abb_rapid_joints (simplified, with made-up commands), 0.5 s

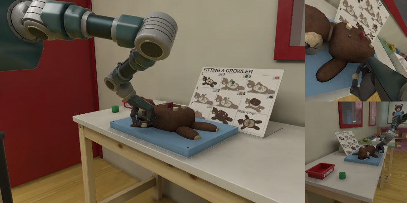R joints 56 75 -98 131 23 -87 122, 357 -311 19, -5 -1 -100, 63 -77 -2, 8, tips 18 31 106, 18 63 108, 6 45 63, -10 43 56, -22 42 51. Torso joints 752. Base. Camera -402 -799 308, 84 50 -20, 50 -86 -2
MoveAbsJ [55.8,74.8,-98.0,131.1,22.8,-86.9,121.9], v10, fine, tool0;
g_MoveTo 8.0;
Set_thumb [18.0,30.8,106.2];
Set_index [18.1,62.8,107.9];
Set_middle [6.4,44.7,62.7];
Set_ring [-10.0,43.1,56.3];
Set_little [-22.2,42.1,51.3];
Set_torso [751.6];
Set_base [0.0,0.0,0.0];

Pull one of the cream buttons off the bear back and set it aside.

MoveAbsJ [54.0,73.4,-98.7,129.0,20.9,-85.5,123.2], v40, fine, tool0;
g_MoveTo 0.0;
Set_thumb [18.0,32.7,105.2];
Set_index [19.0,57.1,105.2];
Set_middle [6.3,44.7,63.7];
Set_ring [-10.0,43.2,56.4];
Set_little [-21.9,42.0,51.5];
Set_base [0.2,0.1,0.0];
